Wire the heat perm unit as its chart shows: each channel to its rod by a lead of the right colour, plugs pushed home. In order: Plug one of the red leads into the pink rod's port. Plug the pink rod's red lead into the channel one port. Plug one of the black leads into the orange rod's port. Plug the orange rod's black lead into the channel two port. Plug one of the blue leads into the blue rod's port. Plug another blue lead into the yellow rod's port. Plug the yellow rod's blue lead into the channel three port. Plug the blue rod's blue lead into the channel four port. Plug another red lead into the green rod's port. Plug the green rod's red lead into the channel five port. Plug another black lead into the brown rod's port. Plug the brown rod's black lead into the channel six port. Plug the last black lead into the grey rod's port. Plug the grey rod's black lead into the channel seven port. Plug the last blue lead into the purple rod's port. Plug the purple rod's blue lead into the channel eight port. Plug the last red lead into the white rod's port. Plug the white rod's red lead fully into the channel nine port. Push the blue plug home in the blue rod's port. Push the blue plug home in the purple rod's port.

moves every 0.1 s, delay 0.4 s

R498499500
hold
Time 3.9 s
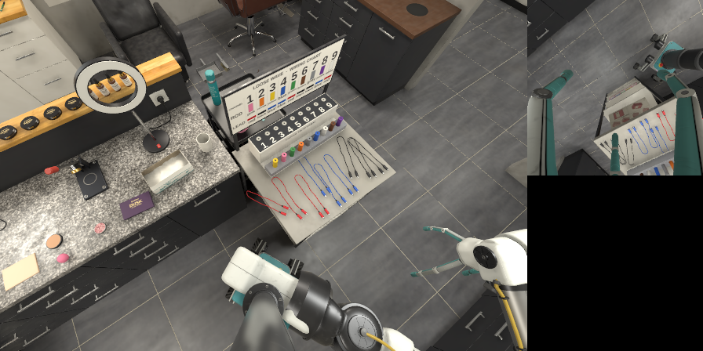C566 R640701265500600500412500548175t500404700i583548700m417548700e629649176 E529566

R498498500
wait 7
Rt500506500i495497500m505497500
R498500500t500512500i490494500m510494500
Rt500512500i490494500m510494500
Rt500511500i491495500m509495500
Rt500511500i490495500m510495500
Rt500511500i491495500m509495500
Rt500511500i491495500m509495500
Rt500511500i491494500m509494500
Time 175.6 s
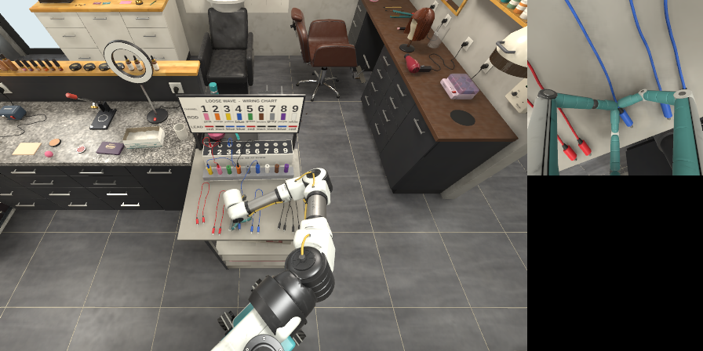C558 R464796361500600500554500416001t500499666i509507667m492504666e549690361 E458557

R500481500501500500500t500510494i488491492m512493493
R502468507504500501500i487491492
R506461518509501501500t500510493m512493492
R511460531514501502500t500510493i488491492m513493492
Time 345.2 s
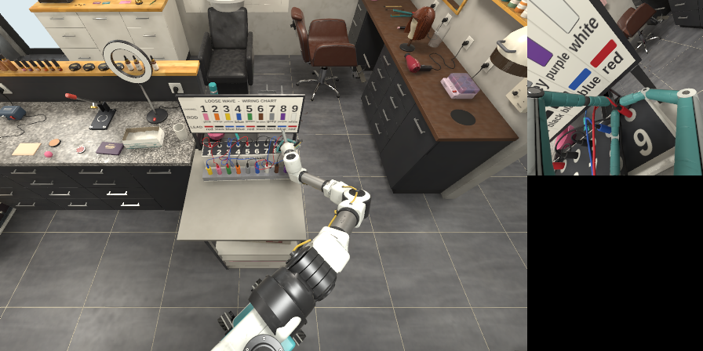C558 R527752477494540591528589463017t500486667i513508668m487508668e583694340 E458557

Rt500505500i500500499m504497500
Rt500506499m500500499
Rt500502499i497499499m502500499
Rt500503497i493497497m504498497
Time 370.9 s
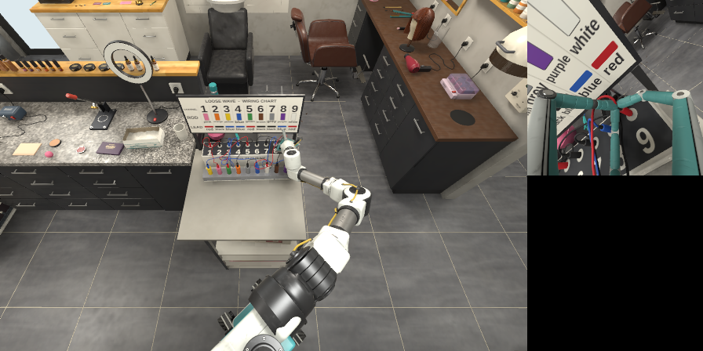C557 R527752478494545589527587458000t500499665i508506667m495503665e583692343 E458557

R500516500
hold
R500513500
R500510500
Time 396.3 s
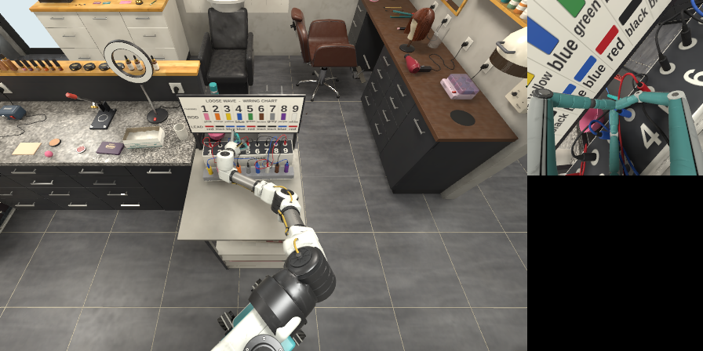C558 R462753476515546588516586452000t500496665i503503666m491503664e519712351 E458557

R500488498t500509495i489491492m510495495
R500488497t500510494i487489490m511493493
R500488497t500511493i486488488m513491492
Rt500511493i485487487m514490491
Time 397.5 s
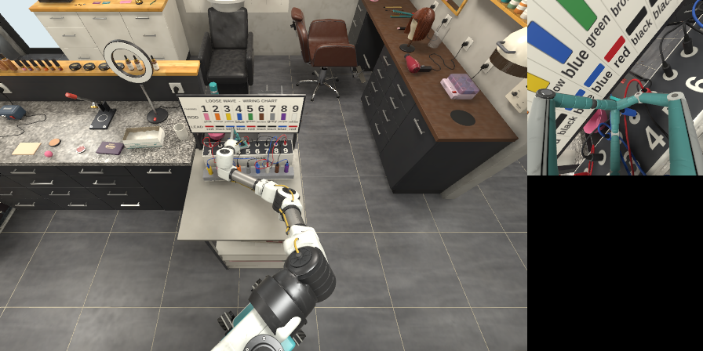C558 R462748475515545588516587453000t500497666i502504668m492505666e520711352 E458557

hold
hold
hold
R501496498501502504500
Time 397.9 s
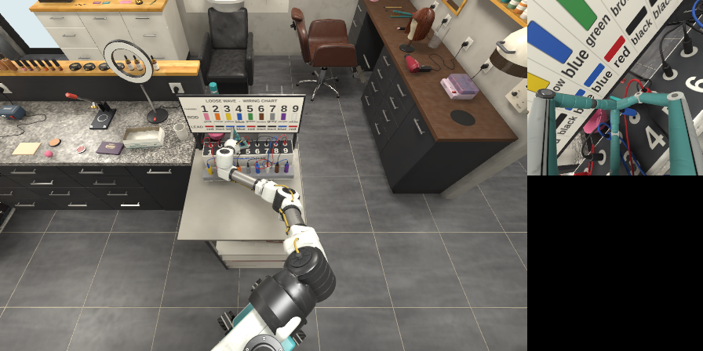C558 R462748476515545588516587453000t500497666i502504668m492505666e520711352 E458557

R501494497501504507500
R501493497502506510500
R501494496502506511500
R501498497502506511500
R501500497501505509500
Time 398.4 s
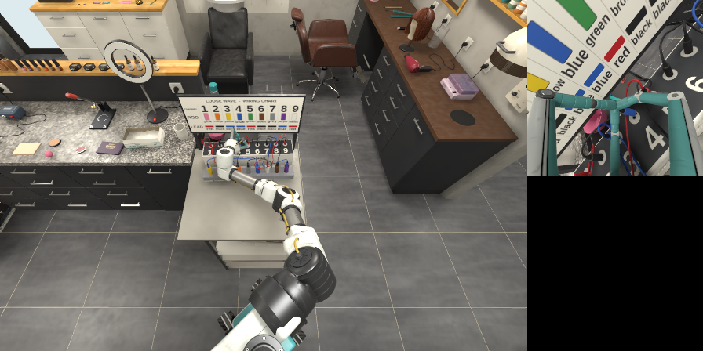C558 R462748476515545588516587453000t500497666i503504668m492505666e520711352 E458557

R501502498501503506500
R500502498
hold
hold
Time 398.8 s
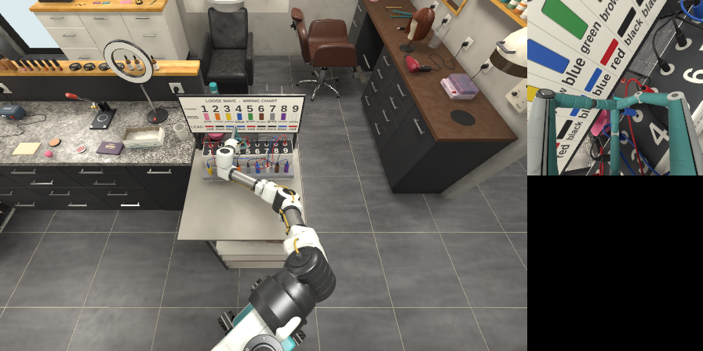C558 R463747475515545588501589454000t500497666i503504668m492505666e520712351 E458557

hold
R499500499
R499501499
R498502500
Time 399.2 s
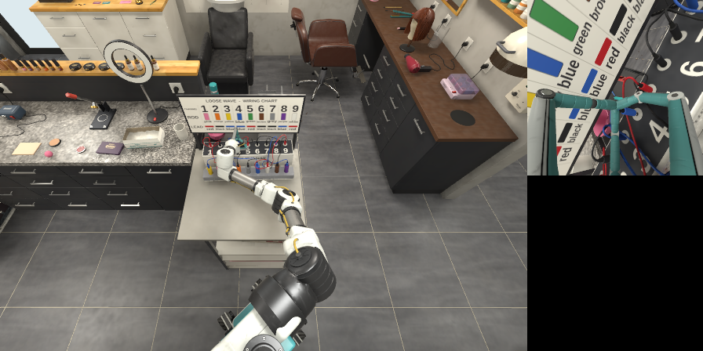C558 R463748475515546588496589455000t500497666i503504668m492505666e520713351 E458557

R498502500
R499502500
R499502500
R500504499t500506497
R500505498
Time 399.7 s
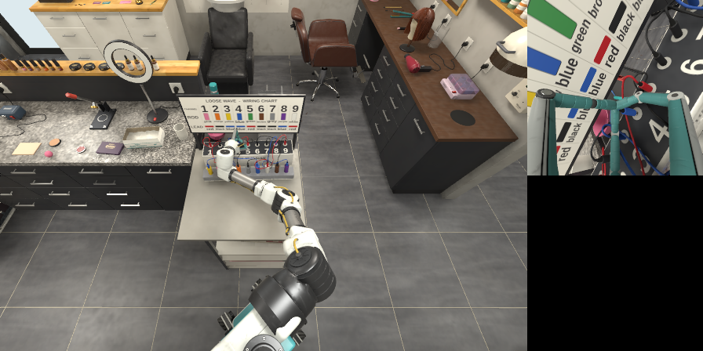C558 R463749475515545588496589455000t500497666i503504668m492505666e519713351 E458557

R500508498i491492493m507496496
R501510498t500508496i489492492m508496495
R501512498t500510495i487491491m510495494
R501513498t500511493i485491489m511495493
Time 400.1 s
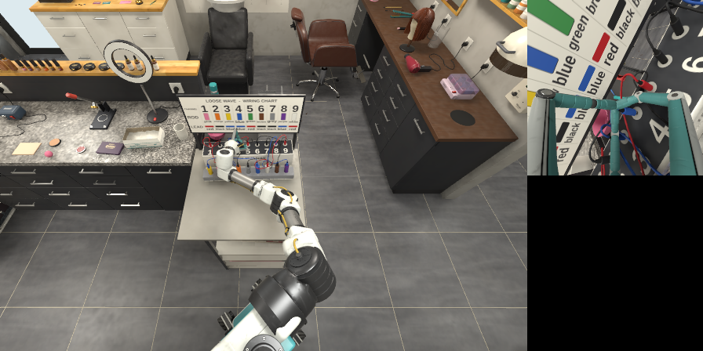C558 R462750476515545588496589455000t500497666i503504668m492505666e518713351 E458557

R501512498t500513492i484490488m513494492
Rt500514491i482490487m514494491
hold
hold
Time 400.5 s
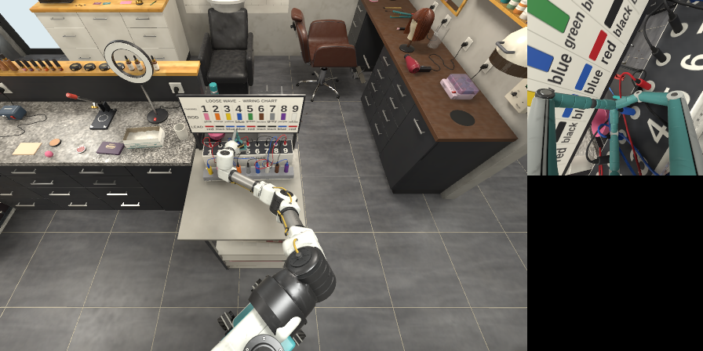C557 R462752477515545588495589455000t500496666i503502668m492503666e518713351 E458557

R500508499i483490487
hold
hold
hold
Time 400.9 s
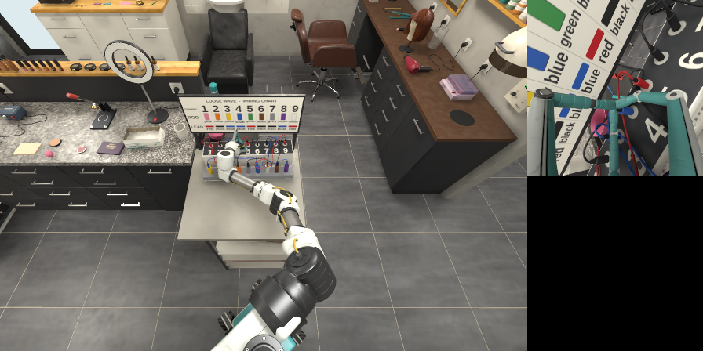C557 R462753477515546588495589455000t500496666i503502668m492502665e517713352 E458557

R501509499
R501511500
R501512501
R501511500
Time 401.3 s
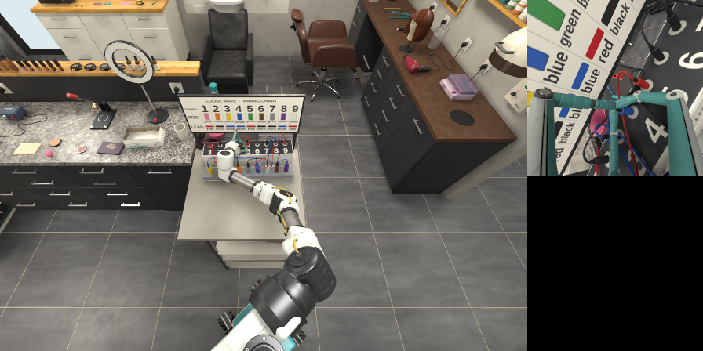C557 R462753477515546588495589454000t500496666i503502668m492502665e517713352 E458557

R501513499
R501514499
hold
hold
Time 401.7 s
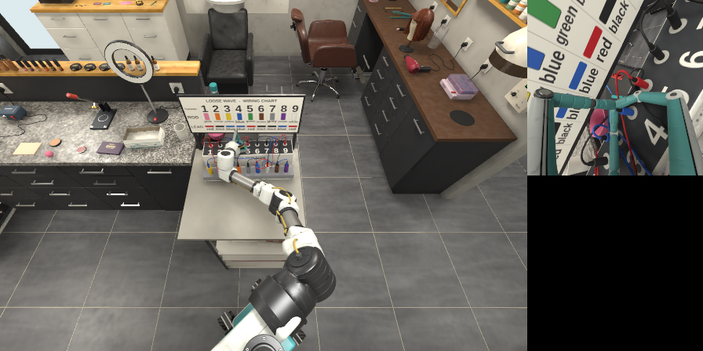C557 R462754478515546588495589454000t500496666i503502668m492502665e517713352 E458557

hold
R501509499
R501504498
R500500498
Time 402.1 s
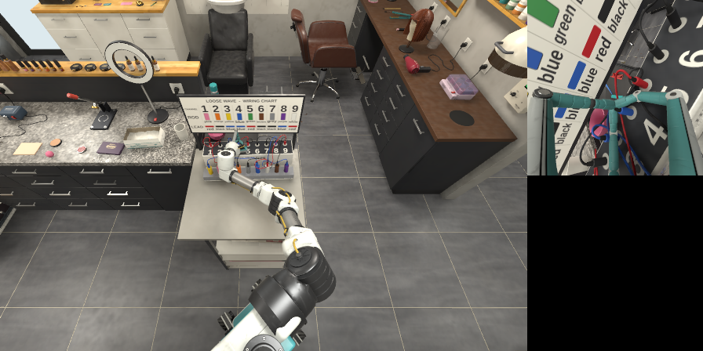C557 R462754479514546588495589454000t500495665i503501668m492501665e516713352 E458557

R500497497
R500494497
R500491497
R500490496
R500488496t500511494i485490489m512494494
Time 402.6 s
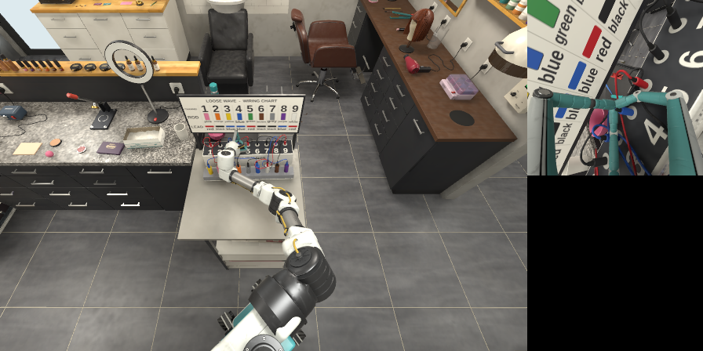C557 R462754478514546587495589454000t500495665i503501668m492502665e517713352 E458557

R500489496t500507497i490492493m507497497
R499489497t500508496i489491492m509495496
R499490498t500509495i488489490m510493494
Rt500510494i486488488m512492492
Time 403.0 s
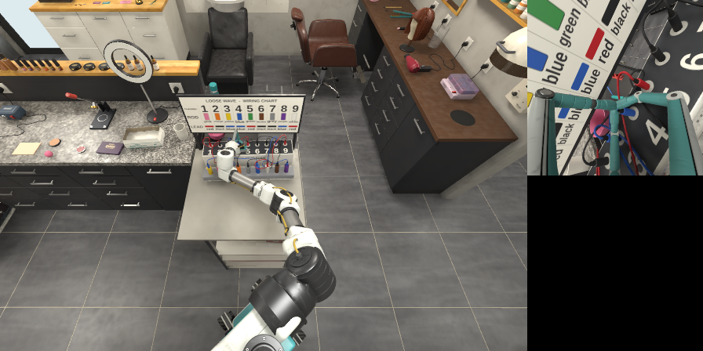C558 R462752476515546588496589454000t500497665i502504668m492504665e518713350 E458557

Rt500511492i484486486m514490490
R500494497t500512493i483486486m515490490
hold
hold
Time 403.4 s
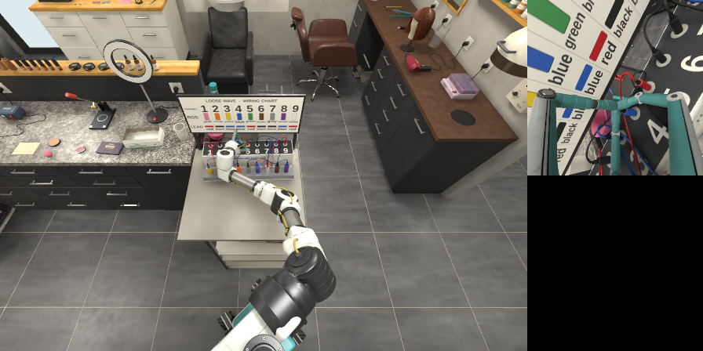C558 R462751475515545588496589455000t500499665i502505669m492506667e519713349 E458557

Rt500512492
hold
Rt500512492i484486486
Rt500508495i488488490m510492493
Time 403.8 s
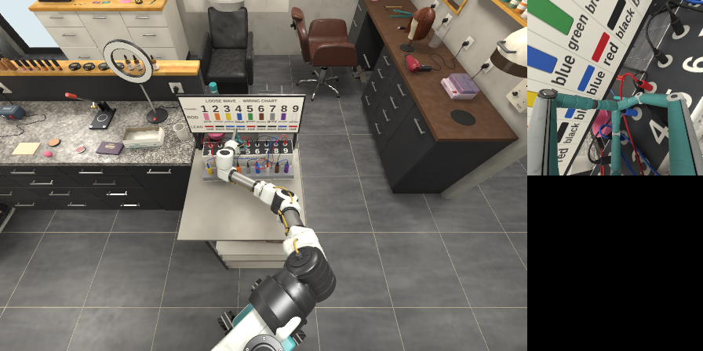C558 R462750475515545588496589455000t500499665i501506669m492507667e519713349 E458557

Rt500505497i492491493m506495496
hold
Rt500506497
R500497498
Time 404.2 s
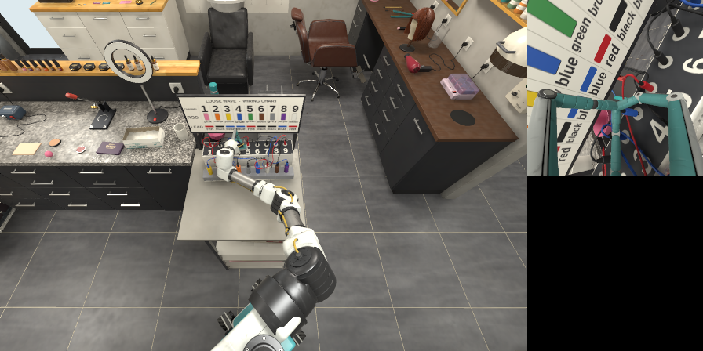C558 R462749476515545588496589455000t500499666i501505669m492506667e519713351 E458557

R500495498
R501492498
R501491498
R501491497
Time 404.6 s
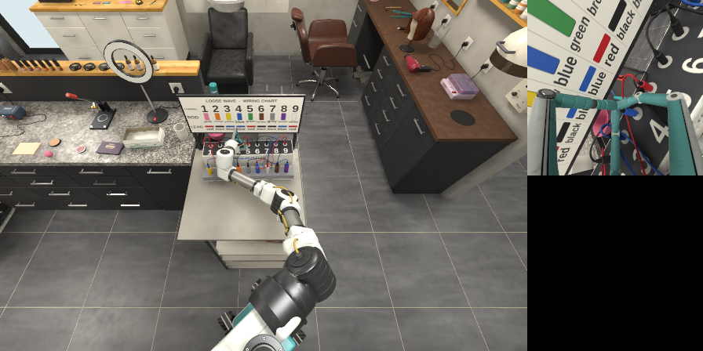C558 R462749476515545588496589455000t500498666i502505669m492505667e519713351 E458557

R501492496
hold
R501498497
R501500497
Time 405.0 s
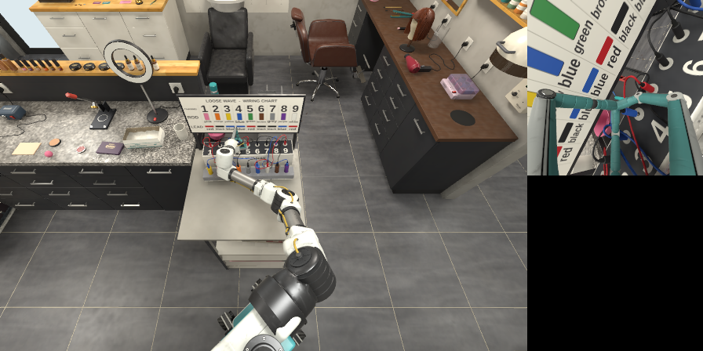C558 R462748476515546588496589455000t500498666i502505669m492505667e519713351 E458557

hold
hold
hold
R499500499
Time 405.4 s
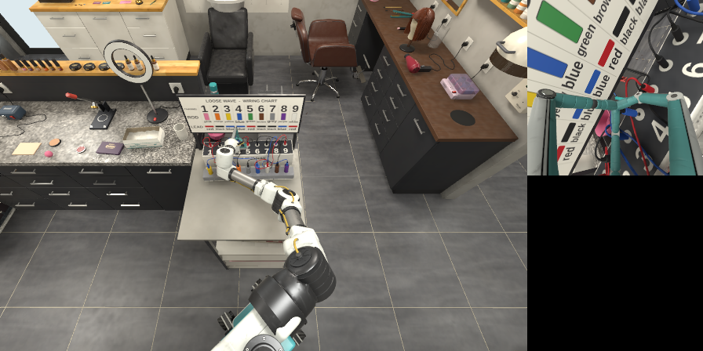C558 R463747475515546588496589455000t500498666i502505669m492506667e520712351 E458557

R499502500
R498503502
R499503502
hold
R500500500
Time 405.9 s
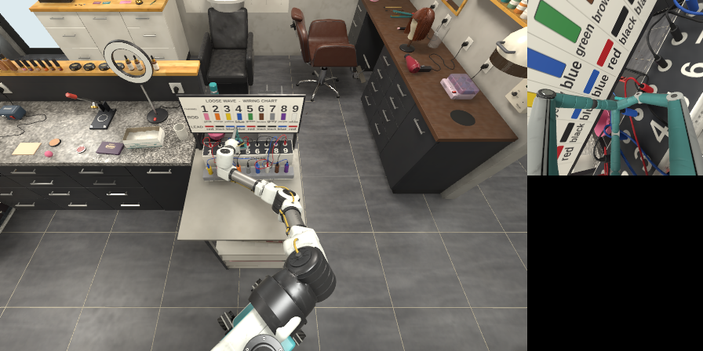C558 R463747475515545588496589455000t500498666i502505669m492506667e520713351 E458557

hold
hold
R500498498
hold
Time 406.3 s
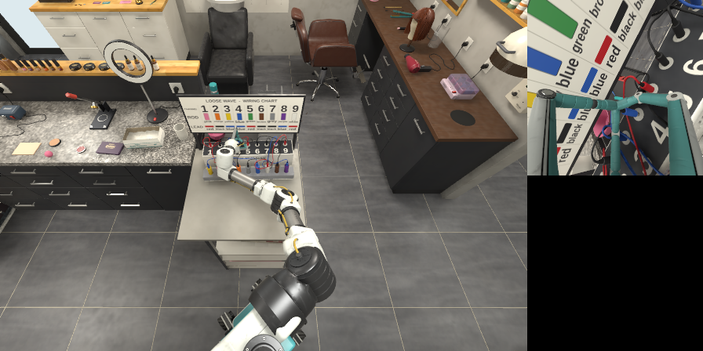C558 R463749476515545588496589455000t500498666i502505669m492506667e519713351 E458557

R500499499
R499501500
R499502500
R499502499
R500503498
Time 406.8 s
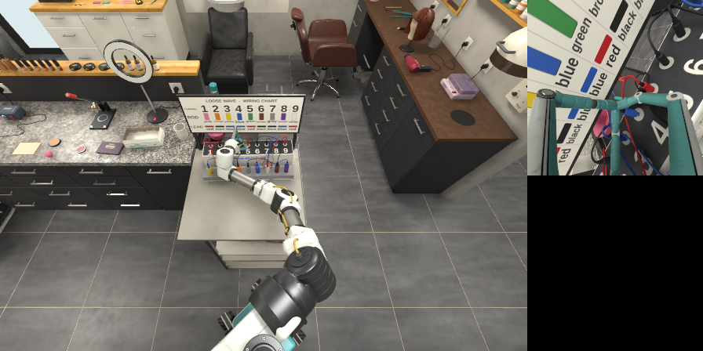C558 R462749476515545588496589455000t500498666i502505669m492506667e519712351 E458557

R500506496
R501508496i491491493m507495496
R500510496t500508496i489491491m509494495
R501513497t500510495i487490490m510494494
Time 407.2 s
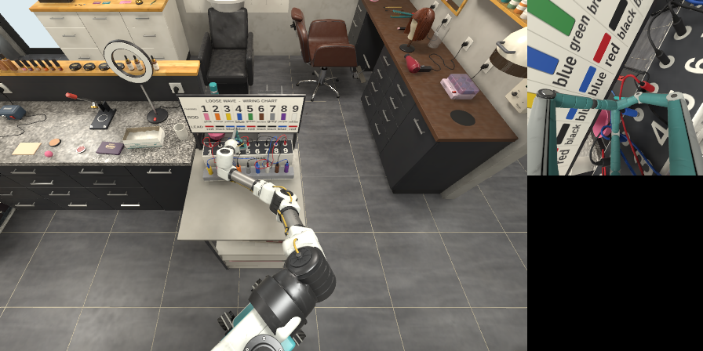C558 R462750477515545588496589455000t500498666i502504669m492505667e518712351 E458557

R500515498t500512493i485490488m512494492
R501517499t500514492i484490487m514494491
R500518499t500515491i482489485m515493490
R501519499
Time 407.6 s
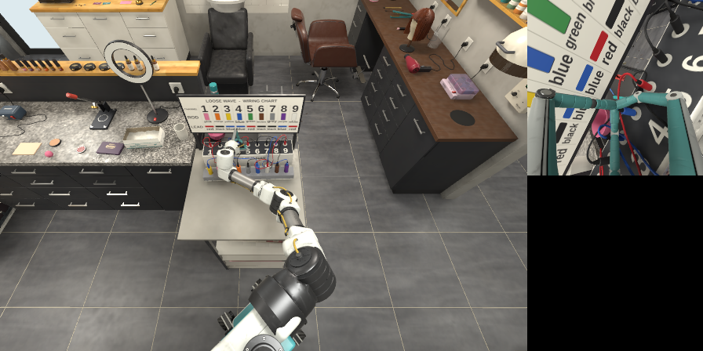C557 R462751477515545588495589455000t500497666i502503669m492503666e518713351 E458557

R501517499i482489486
R501518499
R500519500
hold
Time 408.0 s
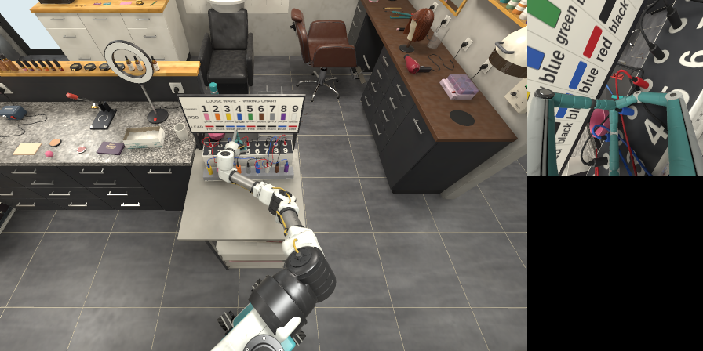C557 R462754478515545588495589455000t500496666i502502669m492502666e516713352 E458557

R500518499
hold
hold
R500513499
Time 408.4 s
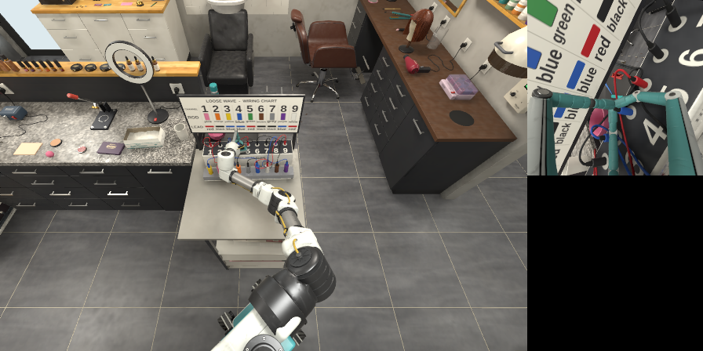C557 R462755479514546588495589455000t500494666i502501668m492500665e515713353 E458557

R500508499
R501504498
R501500498
R501496497m515495491
R501493497
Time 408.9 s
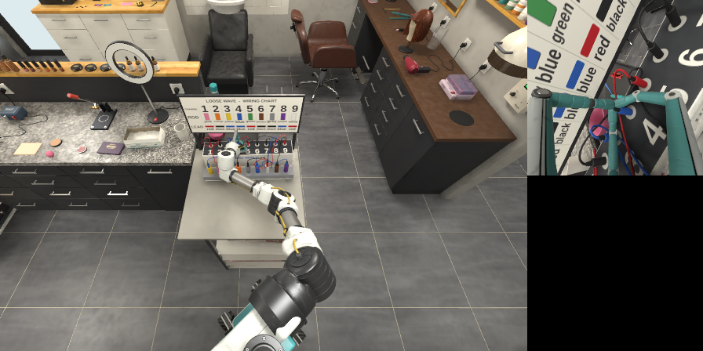C557 R462755479514546588495589454000t500494666i502500668m492500666e515713353 E458557

R500491496
R500490496
R500490496t500513493i485489488m513494492
R500489497t500510495i487490490m511495494
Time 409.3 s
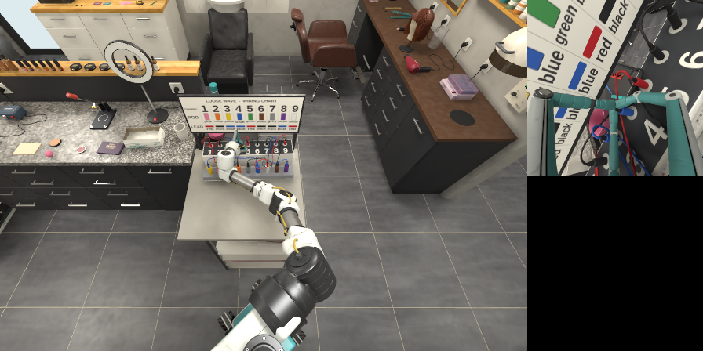C557 R462754477515546587495589454000t500496665i502502668m492502666e517713351 E458557

R500491497t500511493i485488488m513493492
Rt500512492i484487486m514492490
Rt500513492i483486486m515491490
hold
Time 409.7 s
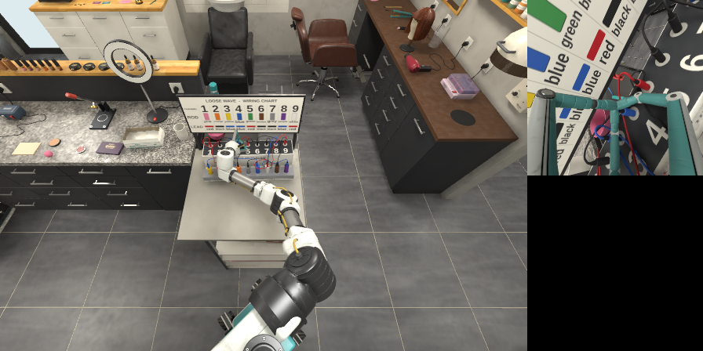C558 R463752475515546588496589454000t500498666i501505669m492504666e518713350 E458557

hold
R500494497
R500493497
hold
hold
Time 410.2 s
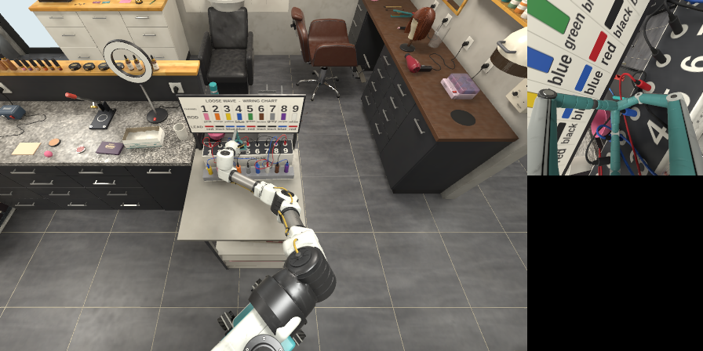C558 R463751475515545588496589455000t500499666i501506669m492505667e519713349 E458557

R500495498i482485485m516489489
hold
hold
hold
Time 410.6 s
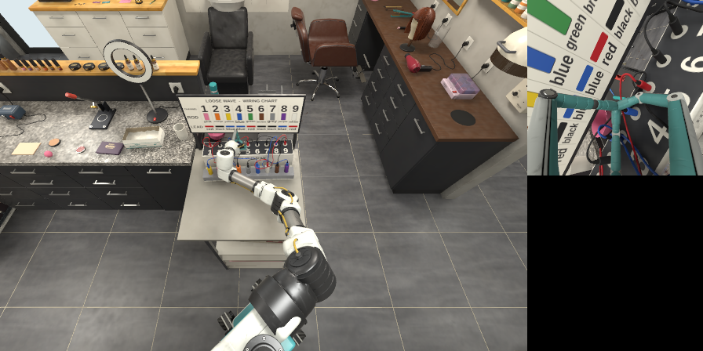C558 R463750475515545588496589455000t500499666i502506669m491506667e519713349 E458557

R500498498t500512492
R500500498t500505495i489490489m511492492
R500502497t500492499i503497495m501498497
R500502496t500484502i512503498m494503500
R500502495t500485503i513505499m492504501
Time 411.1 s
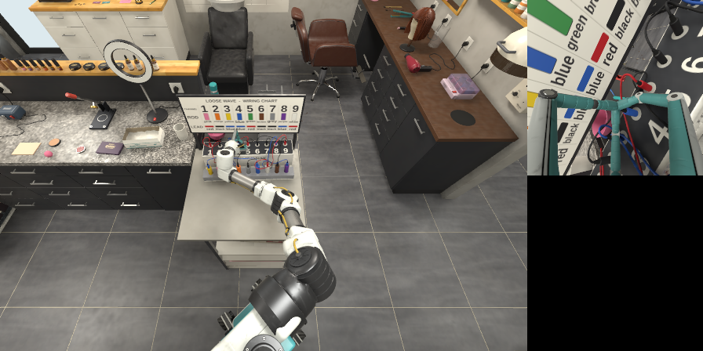C558 R463750475515545588496589455000t500499666i502506669m491506667e519713350 E458557

R500502495m492504502
R500501493i504502500m497501500
R500500491i500501500
R502498489m501500500
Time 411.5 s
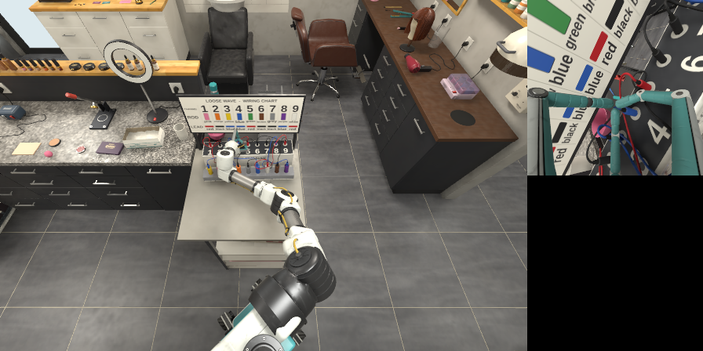C558 R462751475515545588496589455013t500487667i510506667m488507666e519713350 E458557

R503497488
R506495488
R507494488
R509491488
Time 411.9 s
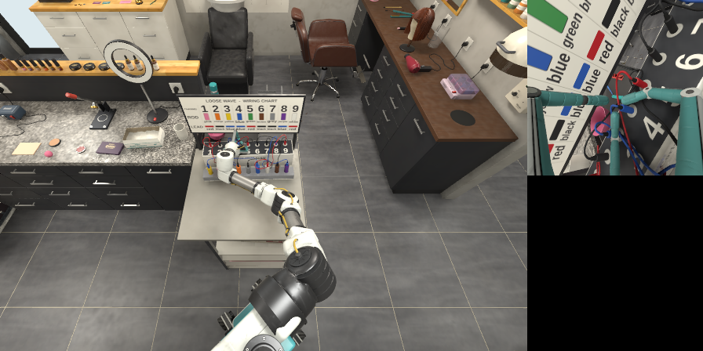C558 R462752474515545588496589455025t500482668i516509667m484509667e519714350 E458557

R510491487
R508492490
hold
hold
